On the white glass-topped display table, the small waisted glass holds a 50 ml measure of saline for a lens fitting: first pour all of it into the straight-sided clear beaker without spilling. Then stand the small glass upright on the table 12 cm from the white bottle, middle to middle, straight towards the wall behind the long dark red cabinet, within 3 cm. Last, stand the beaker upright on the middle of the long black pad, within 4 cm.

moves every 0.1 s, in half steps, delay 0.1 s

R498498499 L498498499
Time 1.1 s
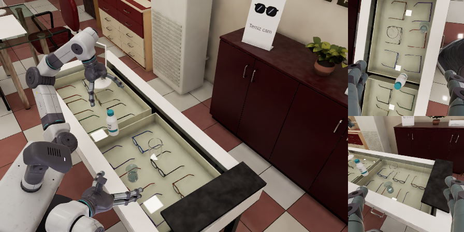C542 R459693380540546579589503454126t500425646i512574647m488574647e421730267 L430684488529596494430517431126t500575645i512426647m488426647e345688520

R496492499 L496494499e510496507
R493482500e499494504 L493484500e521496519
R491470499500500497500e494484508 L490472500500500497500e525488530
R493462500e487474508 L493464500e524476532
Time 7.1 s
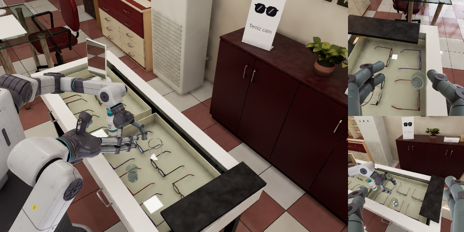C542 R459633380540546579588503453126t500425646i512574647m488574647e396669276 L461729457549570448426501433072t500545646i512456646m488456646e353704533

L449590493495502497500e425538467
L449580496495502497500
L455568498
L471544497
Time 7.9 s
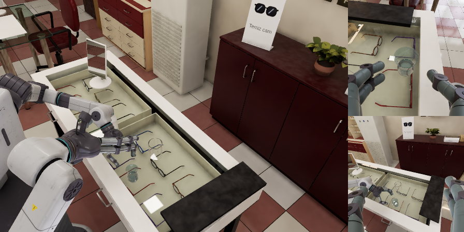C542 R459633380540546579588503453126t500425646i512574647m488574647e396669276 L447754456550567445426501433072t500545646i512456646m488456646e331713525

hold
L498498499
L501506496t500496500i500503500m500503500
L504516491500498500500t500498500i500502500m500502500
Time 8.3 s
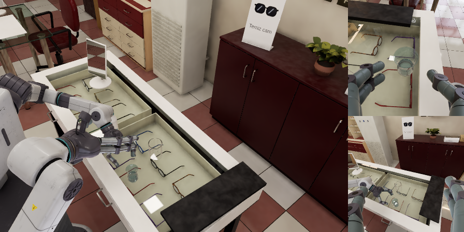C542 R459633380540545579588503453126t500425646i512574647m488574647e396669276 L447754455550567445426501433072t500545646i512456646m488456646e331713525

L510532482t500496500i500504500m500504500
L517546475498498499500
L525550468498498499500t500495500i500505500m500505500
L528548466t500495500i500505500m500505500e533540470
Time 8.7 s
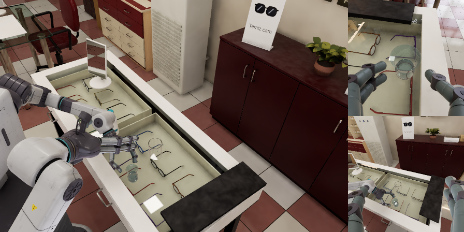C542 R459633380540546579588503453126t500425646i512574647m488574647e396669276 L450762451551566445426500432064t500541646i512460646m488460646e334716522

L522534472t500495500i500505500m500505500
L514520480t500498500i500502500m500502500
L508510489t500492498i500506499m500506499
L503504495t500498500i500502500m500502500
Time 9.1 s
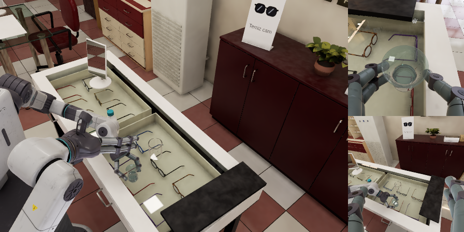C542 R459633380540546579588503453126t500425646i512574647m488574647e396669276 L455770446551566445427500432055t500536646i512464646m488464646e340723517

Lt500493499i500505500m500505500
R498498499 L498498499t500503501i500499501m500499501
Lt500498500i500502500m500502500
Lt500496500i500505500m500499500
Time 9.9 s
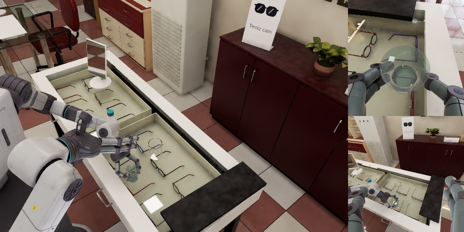C542 R459633380540545579588503453126t500425646i512574647m488574647e396669276 L456770446551566445427500432042t500528645i512473647m488466647e340723517

Lt500497500i500502500m500502500
Lt500489498i500506498m500508499
Lt500483495i500511496m500512497
Lt500483494i500513496m500513497
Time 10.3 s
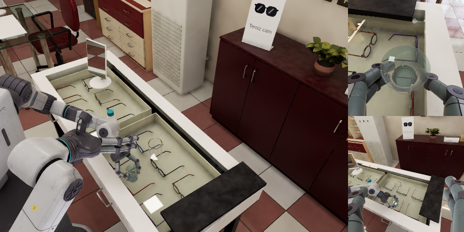C542 R459633380540545579588503453126t500425646i512574647m488574647e396669276 L456770446551566445427500432038t500526645i512475646m488468646e340723517

Lt500482494i500514496m500514497
hold
hold
hold
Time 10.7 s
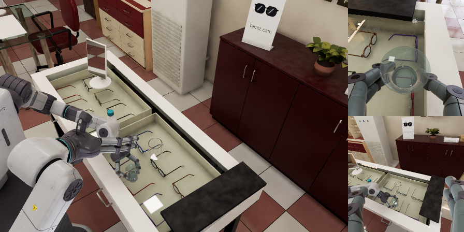C542 R459633380540545579588503453126t500425646i512574647m488574647e396669276 L456770446551566445427500432037t500526645i512475646m488469646e340723517

hold
L497494500
hold
hold
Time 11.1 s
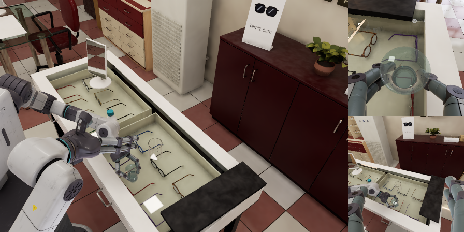C542 R459633380540545579588503453126t500425646i512574647m488574647e396669276 L456770446551566445427500432037t500526645i512475646m488469646e340723517

hold
L498492499
L498486499
L499476502
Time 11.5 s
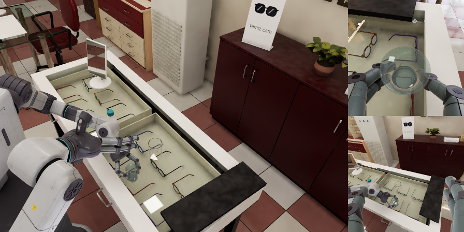C542 R459633380540545579588503453126t500425646i512574647m488574647e396669276 L456769446551566445427500432037t500526645i512475646m488469646e340723517

L500466507500498500500
L507460522500494500500
L515458538499492502500
L520456548498486503500e506488512
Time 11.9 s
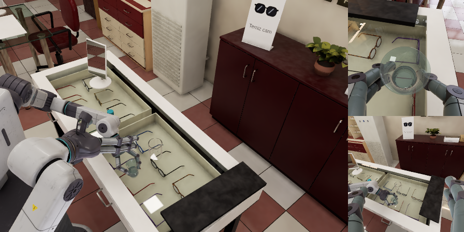C542 R459633380540545579588503453126t500425646i512574647m488574647e396669276 L457763449553566447429500430037t500526645i512475646m488469646e340721519

L524458553497480508500e507492507
L519466543497476515500e515496506
L514472529495474521500
L508478520492474521500
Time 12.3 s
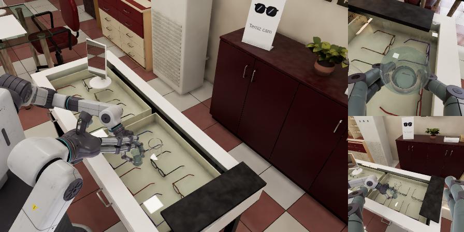C542 R459633380540546579588503453126t500425646i512574647m488574647e396669276 L461756459554569453440493420037t500526645i512475646m488469646e342719522

L506478516492474521500
L504482512490474522500
L505482511490472522500
L503486509488472521500
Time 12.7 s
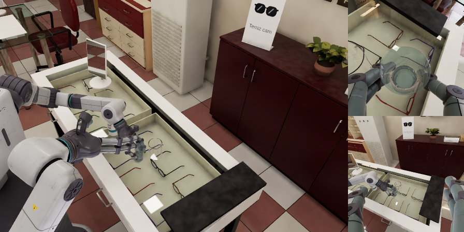C542 R459633380540546579588503453126t500425646i512574647m488574647e396669276 L463752463551576459462477411037t500526645i512475646m488469646e347719522

L503484509487472518500
L503488509489472516500e511514488
L503488509490472515500
L501490506489478512500
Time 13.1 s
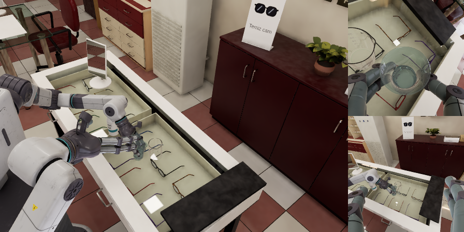C542 R459633380540546579588503453126t500425646i512574647m488574647e396669276 L464750465549578462482466408037t500526645i512475646m488469646e348720521

L500492503490482510500
L500496503493488507500
L499498502496492502500
hold
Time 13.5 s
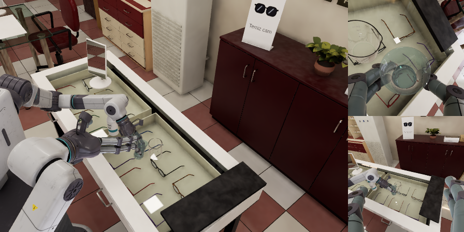C542 R459633380540546579588503453126t500425646i512574647m488574647e396669276 L465750466549579463496459409037t500526645i512475646m488469646e349722519

hold
L498496499500500500500
hold
hold
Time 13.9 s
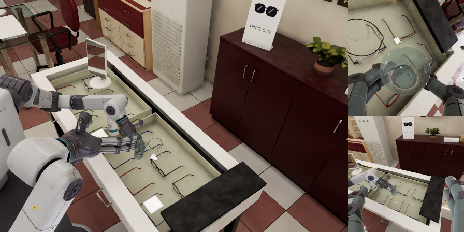C542 R459633380540546579588503453126t500425646i512574647m488574647e396669276 L465750466549579463497459409037t500526645i512475646m488469646e349722519

L503496500499496502500
L507494500495490504500
L514494500491484506500
L520496499489478509500
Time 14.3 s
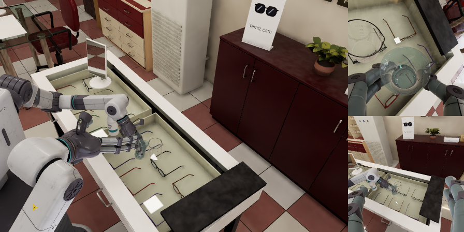C542 R459633380540546579588503453126t500425646i512574647m488574647e396669276 L466750466549579463502457410037t500526645i512475646m488469646e350723518

L524494500485472511500
L523494502483470510500
L522494503481468509500e517522473
L521494505481468509500e515522469
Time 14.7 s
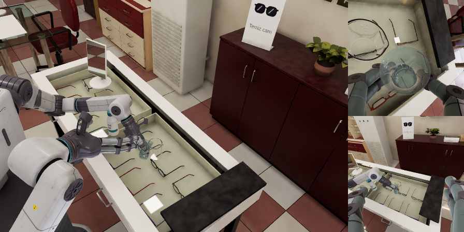C542 R459633380540546579588503453126t500425646i512574647m488574647e396669276 L472749467551579464523448418037t500526645i512475646m488469646e354725515

L519492504480468508500
L518490503479470505500
L516494501479470505500
L516492501478470504500
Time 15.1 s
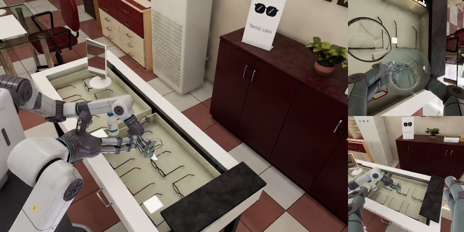C542 R459633380540546579588503453126t500425646i512574647m488574647e396669276 L477749468555576465546437437037t500526645i512475646m488469646e356731508

L516490499476470503500
L514490498476470503500
L513490499477472501500
L512490501474472499500e496524461
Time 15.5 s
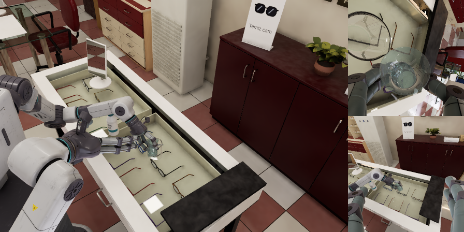C542 R459633380540546579588503453126t500425646i512574647m488574647e396669276 L480747468560571464557430457037t500526645i512475646m488469646e356733503

L510490502473472496500e492524455
L510490502473472496500
L511488505472474495500
L509490504472476495500
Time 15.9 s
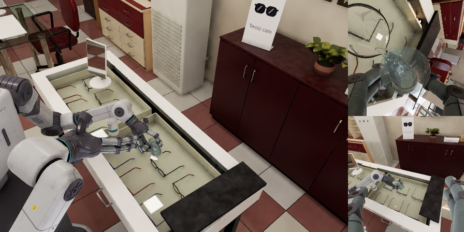C542 R459633380540545579588503453126t500425646i512574647m488574647e396669276 L484745468570562464562422487037t500526645i512475646m488469646e353739493

L508490506471476492500
L507488507472478491500
L503490509471478489500
L503488509470480487500
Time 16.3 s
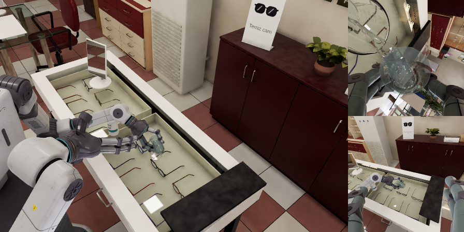C542 R459633380540545579588503453126t500425646i512574647m488574647e396669276 L486744470578551464558419510037t500526645i512475646m488469646e351741487

L502488511470480487500e483514447
L501488513471482485500e485512448
L497488515470482484500e482508449
L494488515471484482500e483506451
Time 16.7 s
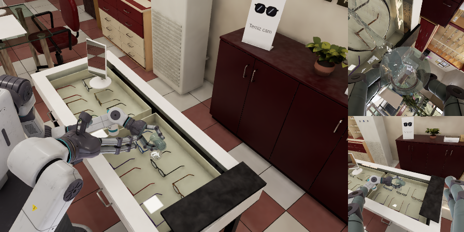C542 R459633380540545579588503453126t500425646i512574647m488574647e396669276 L486741473588533467545419539037t500526645i512475646m488469646e345744474

L493488517469486481500e486504451
L491492516469488481500e488504450
L491490516474488482500
L492492514477490484500
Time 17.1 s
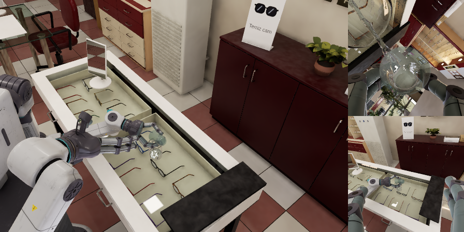C542 R459633380540545579588503453126t500425646i512574647m488574647e396669276 L485739477594514470530425559037t500526645i512475646m488469646e342745464

L494494508482492487500
L497496505490494490500
L496496502495498494500
L497496500
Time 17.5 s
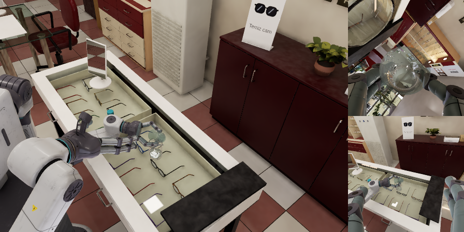C542 R459633379540545579588503453126t500425646i512574647m488574647e396669276 L485738478596505473522429567037t500526645i512475646m488469646e342745458

hold
hold
hold
hold
